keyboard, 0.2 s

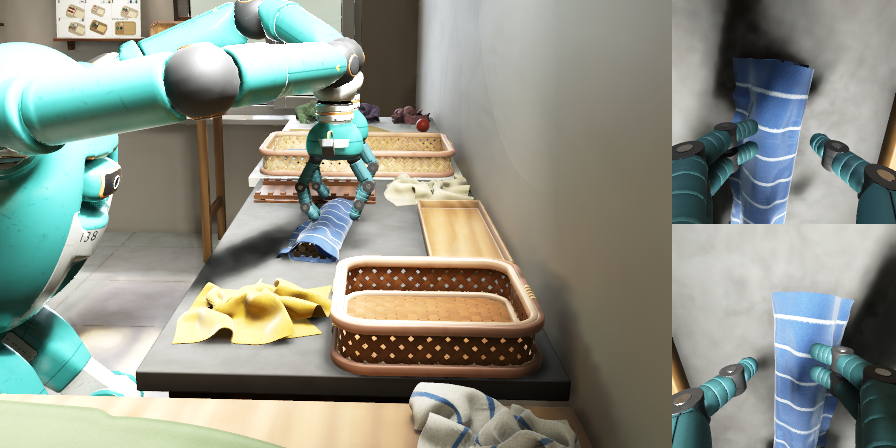R -2 323 1208, 0 100 0, -100 0 8, 48, tips 0 -33 145, 12 32 147, -12 32 147. L 12 324 1362, 0 100 0, 100 0 -9, 48, tips 0 33 145, 12 -32 147, -12 -32 147. Base. Camera 391, 0 27 96, 100 0 0

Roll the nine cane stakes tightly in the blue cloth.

R> a4 f3 e1 z7 thumb 0 -2 0 index 0 2 0 middle 0 2 0 L> a2 f2 s1 e1 z7 thumb 0 2 0 index 0 -3 0 middle 0 -2 0
